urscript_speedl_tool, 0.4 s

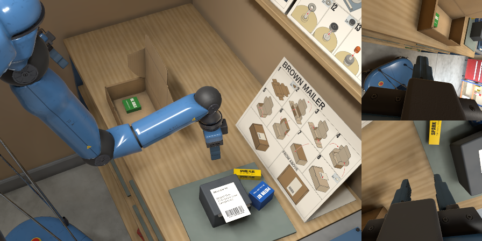R 108 1141 889, 13 99 3, 16 1 -99, 46. L -401 1106 1233, 67 68 -29, 32 -62 -72, 0. Base. Camera 1255, 0 75 66, 100 -1 0

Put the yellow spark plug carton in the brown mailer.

speedl(in_tool([0.192, 0.100, 0.061, -0.03, -0.07, 0.20]), a=5) # right
rq_move(129) # right
speedl(in_tool([0.000, 0.000, 0.000, 0.00, 0.00, 0.00]), a=5) # left
rq_move(254) # left
set_base([0.000, 0.000, 0.000])
